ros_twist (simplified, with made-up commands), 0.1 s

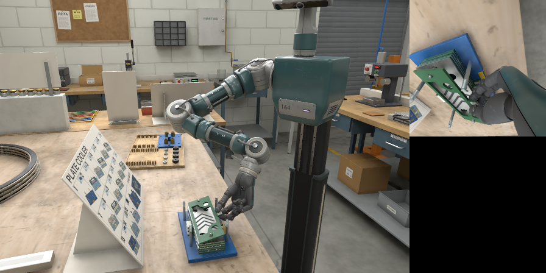R 464 -8 69, 98 -1 -19, -19 12 -97, 1, tips 14 39 125, 23 55 126, 5 55 125, -10 43 56, -22 42 51. Base. Camera 1009 478 545, -67 -67 -32, -71 71 0

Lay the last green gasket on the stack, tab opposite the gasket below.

twist: {linear: {x: -0.057, y: 0.039, z: 0.016}, angular: {x: 0.00, y: 0.00, z: 0.00}}
gripper: {position: 0.003}
thumb: {thumb_x: 0.000, thumb_y: -0.010, thumb_z: 0.003}
index: {index_x: 0.001, index_y: 0.010, index_z: 0.002}
middle: {middle_x: 0.000, middle_y: 0.013, middle_z: 0.002}
ring: {ring_x: 0.000, ring_y: 0.000, ring_z: 0.000}
little: {little_x: 0.000, little_y: 0.000, little_z: 0.000}
cmd_vel: {linear: {x: 0.000, y: 0.000}, angular: {z: 0.00}}
